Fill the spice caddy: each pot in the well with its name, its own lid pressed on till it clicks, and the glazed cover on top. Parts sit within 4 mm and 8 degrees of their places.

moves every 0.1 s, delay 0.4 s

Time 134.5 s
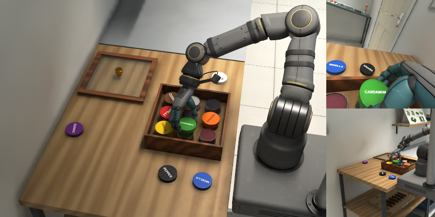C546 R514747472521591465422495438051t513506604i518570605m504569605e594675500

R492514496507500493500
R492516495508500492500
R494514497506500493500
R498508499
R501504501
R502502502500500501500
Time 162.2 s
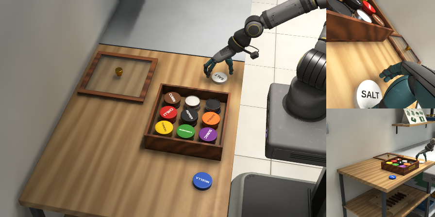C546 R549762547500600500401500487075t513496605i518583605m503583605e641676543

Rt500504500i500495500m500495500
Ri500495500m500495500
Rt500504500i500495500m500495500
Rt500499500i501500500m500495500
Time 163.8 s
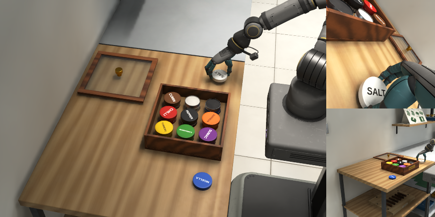C546 R548763547500600500401500486050t513506605i518569605m503568605e640676544

R465478446500481500500
R464480445499480500500e458499514
R464483444499480500500e453501514
R464486445499480500500
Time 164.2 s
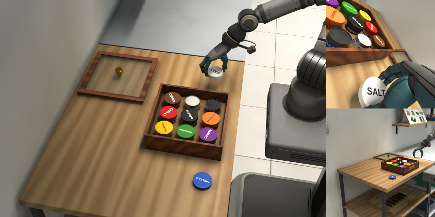C546 R541750536500600500404500472050t513506605i518569605m503568605e639674543

R469495451500483500500
R475505461500486500500
R484512475500491501500
R491515486
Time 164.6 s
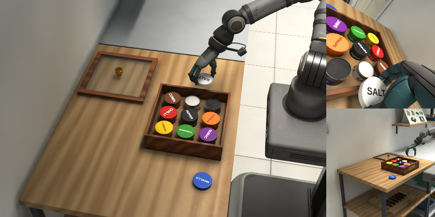C546 R530744518500600500412500452050t513506605i518569605m503568605e626673547

R496511495
hold
hold
R500501500
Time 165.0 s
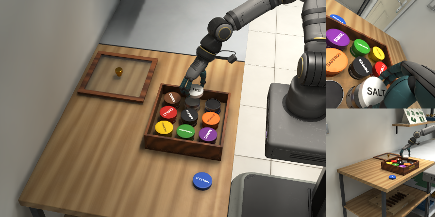C546 R522745506501600500420501439050t513506605i518569605m503568605e612673549

hold
hold
R497508499503500495500
R494515497506500491500
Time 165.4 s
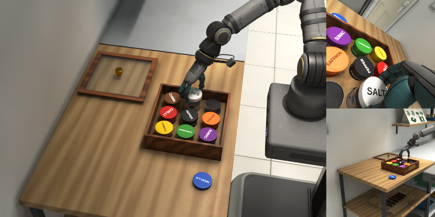C546 R521747505500600500421500439050t513506605i518569605m503568605e609674549

R493517497507500491500
R495514498506500493500
R499508500
R501504502
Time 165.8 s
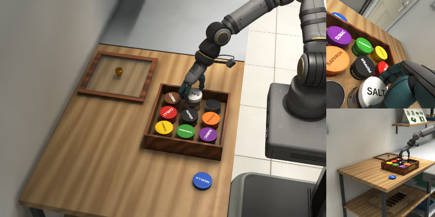C546 R521749505502600501421502439050t513506605i518569605m503568605e609674549

R503502503500500501500
R503502503498500503500
R503503503495500506500
R502504502493500509500
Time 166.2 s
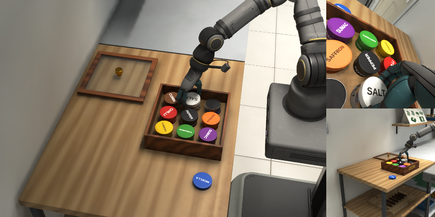C546 R520753505510599507422512439050t513506605i518569605m503568605e601671545

R501504501494500508500
R501502501496500505500
R500501500
hold
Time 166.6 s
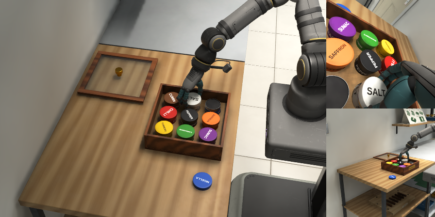C546 R521754505506600505421508439050t513506605i518569605m503568605e603672546

hold
R500501500t502527496i499483497m501491498
R500503500t503540490i499474494m501486497
R500506500t504544487i499472492m501485496
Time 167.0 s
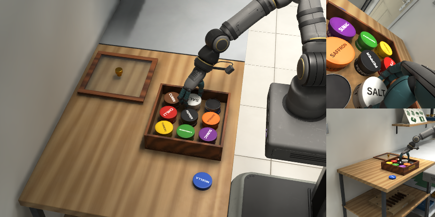C546 R521755505500600500421500439050t513506605i518569605m503568605e606675549

R499507500t504544486i499471492m500484496
R500509500t504544486i498471492
R500511500
hold
hold
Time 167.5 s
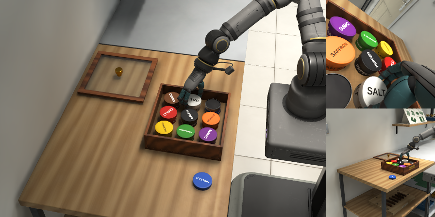C546 R521755505500600500421500439049t512506605i519568605m503568605e606675549

R500509501
hold
hold
R500505501t502524497i500485498m501492499
R500501501t499500500i500499500m500499500
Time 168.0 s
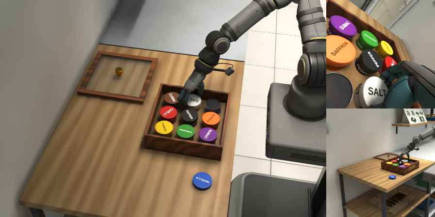C546 R521756505499600500421499439049t512506604i518568605m502567604e605675549

R500500501t500499500i500501500m500501500
R500500501t500499500i500502500m500502500
R500497501t500499500i500502500m500502500
R500492501t500498500i500502500m500502500
R500482500t501494499i499508500m500509500
R500473497t501491500i500513500m500513500
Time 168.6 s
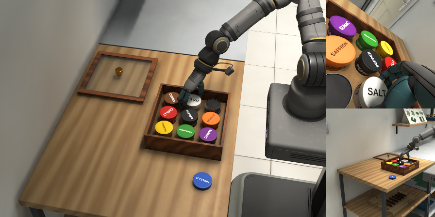C546 R521756505500600500421500439053t512503604i518570605m502568605e606675549

R501470481t501493500i500511500m501512500
R502473462i500505500
R503482445t500500501
R504490436
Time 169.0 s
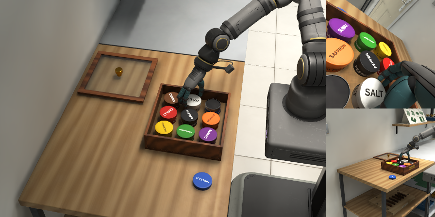C546 R521753505500600500421500439062t512500604i518575605m502574605e606675549

R504497433
R505500432m500500501
R504500432t500501500
R505500432
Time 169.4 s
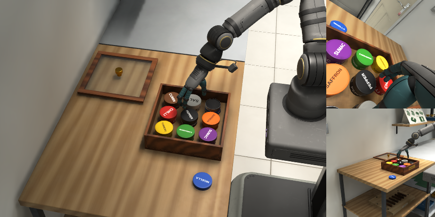C546 R522745494500600500421500439077t512494604i518583605m503583605e607669544

R505500432
R505501432
R504502432
R504503434e483497453
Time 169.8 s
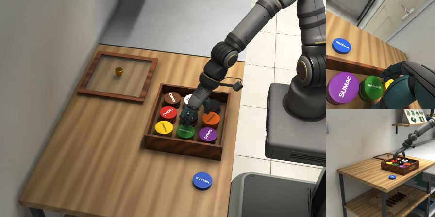C546 R523744475501600501421501439076t512495605i518583605m503584605e599659530

R504509445e478504468
R504516457e468513490
R503522468e457523508
R501525474e449533519
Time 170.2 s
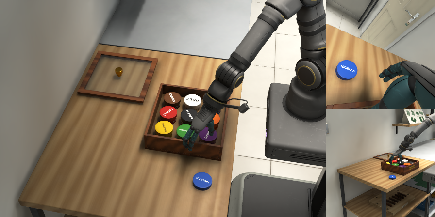C546 R524745451501600501421501439075t512496605i518583605m503583606e594654512

R500529481e446542524
R499530487e450546524
R499527493e461541519
R499520496e474531513
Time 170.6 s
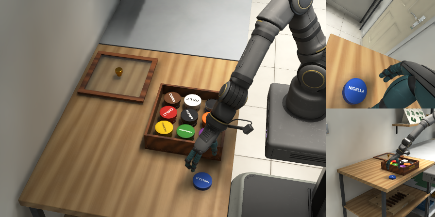C546 R526751437501600501421502438075t512496605i518583605m503583606e585657505

hold
R500505500
hold
hold
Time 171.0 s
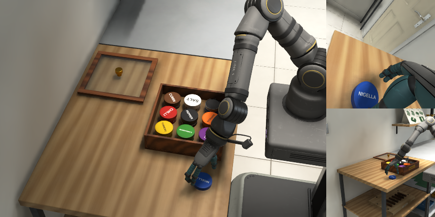C546 R525760432501600500421501439075t512496605i518583605m503583606e569670513

hold
R500508501t500503500i500495500m500496500e493510504
R499514502t500504500e489518506
R499516502i500495500m500496500e488519507
R499511502t500503500i500495500m500496500
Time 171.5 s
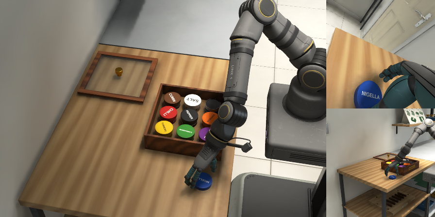C546 R525762432500600500421500439075t512496605i518583605m503583606e565675514

Rt500503500i500495500m500496500
Rt500503500i500495500m500495500
Rt500503500i500495500m500495500
Rt500503500i500495500m500495500
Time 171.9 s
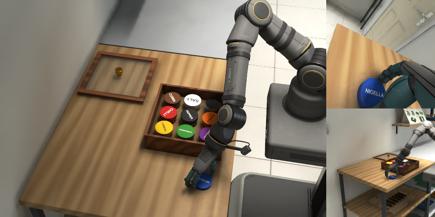C546 R525766432500600500421500439067t513499605i518578605m503579606e563678516

Rt500503500i500495500m500495500
Rt500500499i500499500m500495500
Rt500498500m500491500
Ri500501500m500495500
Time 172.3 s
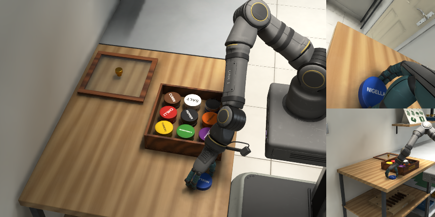C546 R525767432500600500421500439058t513503605i518571605m503574606e562680516

Rm500495500
Rt500508500i500497500m500500499
Rt501517500i500491500m500498499
Rt501524498i500486498m500495498
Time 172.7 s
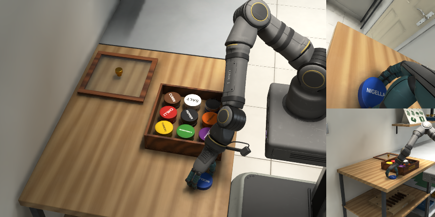C546 R525767432500600500421500439055t512502604i518570605m503568606e562680516

R500496500t501522498m500492498
R500490501i499486498m500491498
R500479502t501521498
R500468504
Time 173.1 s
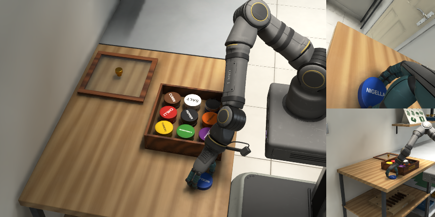C546 R525767432500600500421500439051t513504605i518569605m503568605e562680516

R501457512
R501451523
R502453538
R503464551e541491546
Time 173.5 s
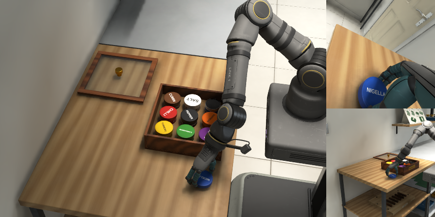C546 R525763432500600500421500439050t513505605i517569605m503567605e563678516

R505477561e542501552
R506488567e543511554
R508495569e546517554
R510498569e549523551
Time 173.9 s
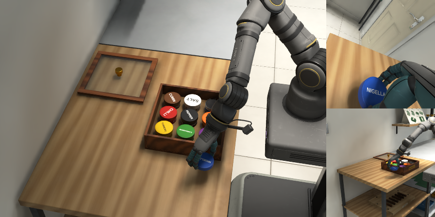C546 R525750438500600500421500439050t513505605i517568605m503567605e572671523

R512499569e554527547
R514499569e558531542
R516499569e561535537
R518500568e563536529
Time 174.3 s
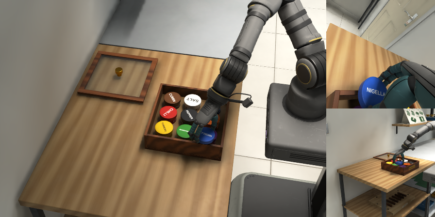C546 R528744461500600500421500439050t513505605i517568605m503567605e586673539

R518501563e562525517
R517504555e556512505
R513506542e542502498
R509510527e526500497
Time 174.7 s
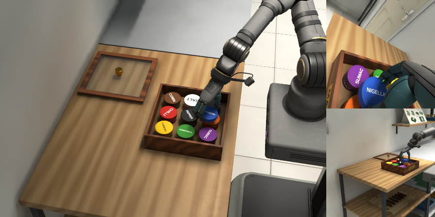C546 R532744482500600500421500439050t513505605i517568605m503567605e604682554

R505510515e513500498
Re505500499
hold
hold
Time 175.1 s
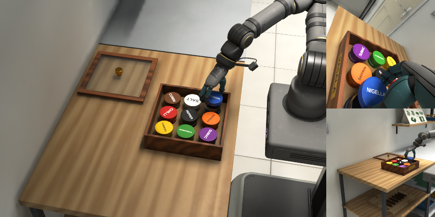C546 R538745499500600500421500439050t513505605i517568605m503567605e622689558

R499500500
hold
hold
hold
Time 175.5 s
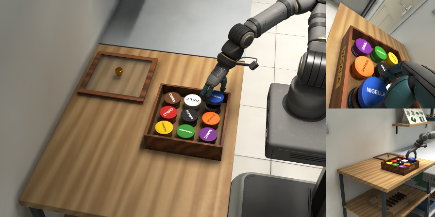C546 R539747502500600500421500439050t513505605i517568605m503567605e625689557

R495508498503500496500
R492514496506500492500
R491517496507500491500
R494514497506500493500t500521498i500486498m501492499
R498508499
R501504501
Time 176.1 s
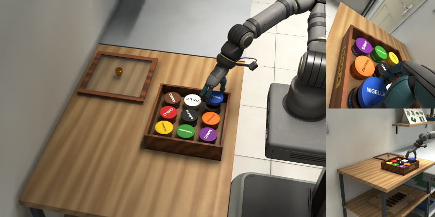C546 R538748501502600501421502439050t513505605i517568605m503567605e624688557

R502502502500500500500
R503502503498500502500
R503503503495500506500
R502504502492500509500
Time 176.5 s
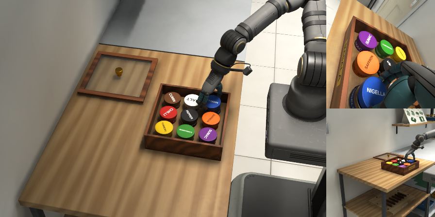C546 R537753501509599507422512439050t512505605i518568605m504567605e615683555

R501504502493500508500
hold
hold
R500500500500500501500
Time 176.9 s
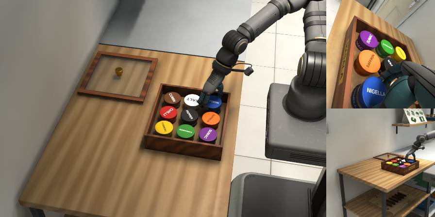C546 R537754501506600505421508439050t512505605i518568605m504567605e618684556

hold
hold
hold
R499502500t503532494i499479496m500488497
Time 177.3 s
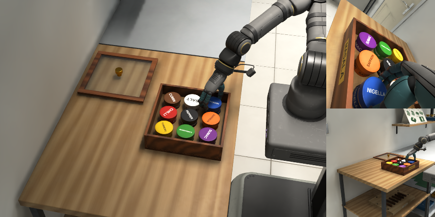C546 R537754501500600500421500439050t512505605i518568605m504567605e622687557

R499504500t504542488i499472493m500485496
R499506500t505543488m500484496
R499507500t505543487i499471492m500483496
R500508500
R500510500
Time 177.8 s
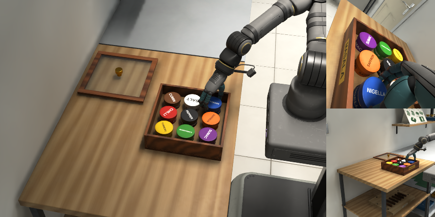C546 R538755501500600500421500439050t512505605i518568605m504567605e622687557

R500510500
Rt504545487
hold
hold
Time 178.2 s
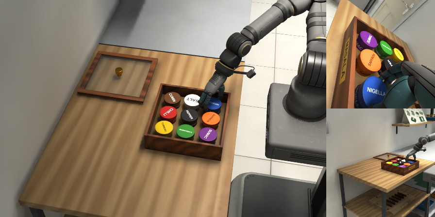C546 R537756501500600500421500439049t512506604i518568605m503566605e622687557

R499504501t503535493i500478496m501488497
R499501501t501512499i500493499m500496499e501504502
R499500501t500499500i500501500m500501500
R500499501t500499500i499501500m500501500
R500497500t500498500i499502500m500502500
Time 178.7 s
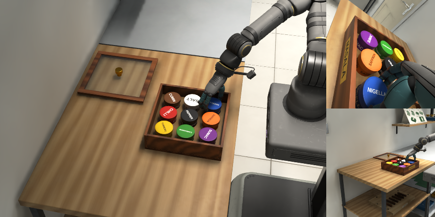C546 R537756501499600500421499439049t512505604i518567605m503566605e621687557

R500492500t500499500i500502500m500502500
R499482501t500496500i500505500m500506500
R496472503500501500500t500497500i500507500m500507500
R481470511500507500500t501500500i500505500m501506500
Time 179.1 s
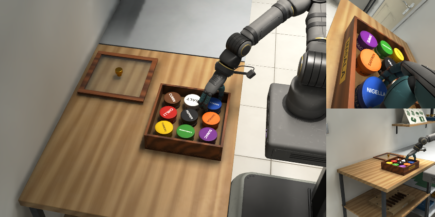C546 R537756501500600500421500439053t512502604i518569605m503568605e622688557

R465475521500513500500t500503500i500502500e484490497
R450484529500518500500
R442493534500520500500
R440499536500522500500
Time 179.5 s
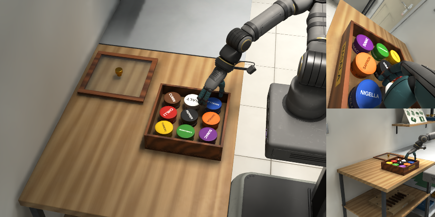C546 R537750502500600500421500439063t512499604i517575605m503574605e623688557

R439502537500522501500e459489491
R439502537500522501500t500501500e457493491
R439503537500522501500e456497490
R439503537501523501500e454500488
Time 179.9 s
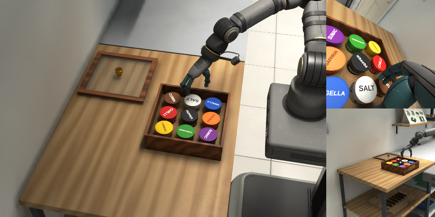C546 R522745511501600500411501455061t513502604i517576605m503575605e616684556

R439503537501523501500e453504487
R439503537501523501500
R439503537501522501500
R439504537501522500500
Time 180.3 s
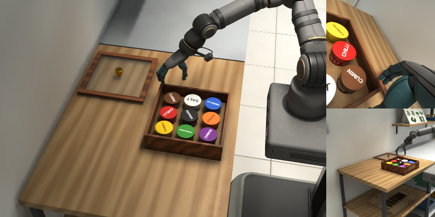C546 R503746522501600499403500477061t513503604i517576605m503575605e603681553

R439504537501522500500
R438504537501523500500
R440506536501522501500
R447510532501520501500
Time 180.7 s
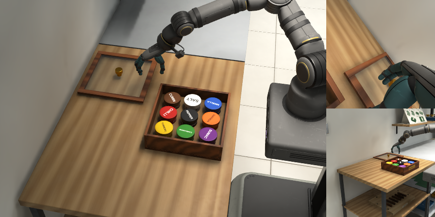C546 R484746534500600499400500502060t513503604i517576605m503575605e588683549

R458515526501516501500
R473518517501511500500
R486518510
R494513505
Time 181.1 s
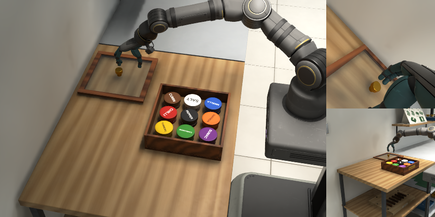C546 R464748545501600499403501526060t513503604i517576605m503575605e571692541

hold
hold
hold
hold
